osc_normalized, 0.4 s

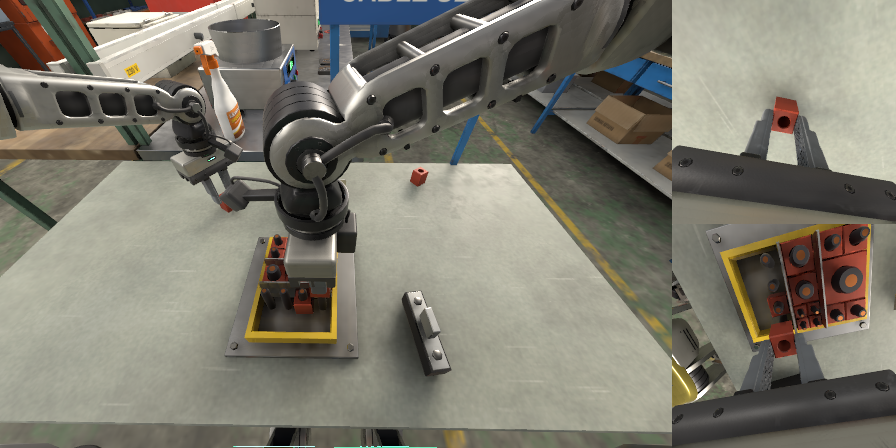R 284 23 121, 0 0 -100, 100 -1 0, 26. L 541 269 46, 0 0 -100, -81 58 0, 26. Base. Head 0 49. Camera 118 0 420, 66 0 -75, 0 -100 0

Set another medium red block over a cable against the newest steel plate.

[-0.002, 0.002, -0.162, 0.000, 0.000, 0.000, 0.65, 0.000, 0.000, 0.000, 0.000, 0.000, 0.000, 0.65, 0.000, 0.000, 0.000, 0.000, 0.000]
